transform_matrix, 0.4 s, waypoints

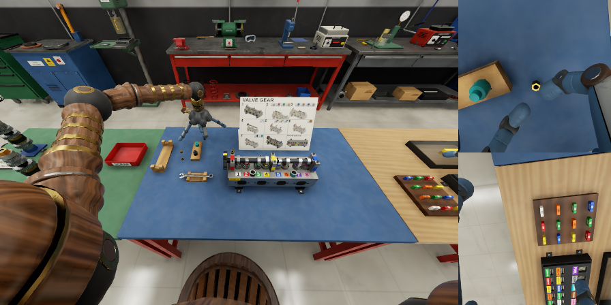R 500 -796 257, 0 0 -100, 74 -67 0, 195, tips 0 -110 179, 145 0 158, 0 110 179, -146 0 158. L 795 299 45, 0 0 -100, 83 56 0, 24, tips 0 22 163, 141 0 162, 0 -22 163, -146 0 158. Base. Head 10 48. Camera 114 11 685, 65 12 -75, 18 -98 0
right matrix: 0.669 0.743 0.000 0.500 0.743 -0.669 0.000 -0.796 0.000 0.000 -1.000 0.257; gripper: 0.195; thumb: 0.000 -0.110 0.179; index: 0.145 0.000 0.158; middle: 0.000 0.110 0.179; ring: -0.146 0.000 0.158
left matrix: -0.558 0.830 0.000 0.795 0.830 0.558 0.001 0.299 0.001 0.001 -1.000 0.045; gripper: 0.024; thumb: 0.000 0.022 0.163; index: 0.141 0.000 0.162; middle: 0.000 -0.022 0.163; ring: -0.146 0.000 0.158
base: 0.000 0.000 0.000
head: 0.176 0.841

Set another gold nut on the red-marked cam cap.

right matrix: 0.669 0.743 -0.002 0.500 0.743 -0.669 -0.001 -0.796 -0.002 -0.001 -1.000 0.257; middle: 0.000 0.109 0.179
left matrix: -0.720 0.694 -0.001 0.796 0.694 0.720 0.005 0.294 0.004 0.003 -1.000 0.000; thumb: 0.000 0.021 0.163; index: 0.145 0.000 0.158; middle: 0.000 -0.021 0.163
